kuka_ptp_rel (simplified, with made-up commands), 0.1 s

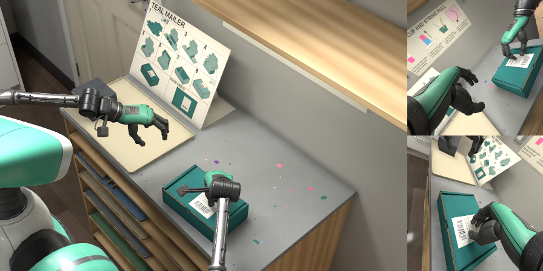R joints 48 27 -46 93 58 -64 -10, 537 -18 908, 2 11 -99, 60 79 10, 15, tips 15 32 124, 21 62 125, 4 62 126, -13 63 122, -28 65 109. L joints 62 77 -65 122 60 -35 26, 508 206 995, 27 -15 -95, -83 46 -31, 52, tips 15 -13 125, 24 -80 126, 7 -80 125, -10 -40 66, -21 -39 59. Torso joints 285. Base. Camera -95 -719 2083, 47 54 -70, 76 -65 1

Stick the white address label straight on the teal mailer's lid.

R: PTP_REL {A1 -0.42, A2 0.09, A3 -0.09, A4 -0.08, A5 -0.12, A6 0.47, A7 -0.23}
R: GRIP(14.9)
L: PTP_REL {A1 -0.01, A2 0.04, A3 0.03, A4 0.11, A5 -0.09, A6 -0.03, A7 0.10}
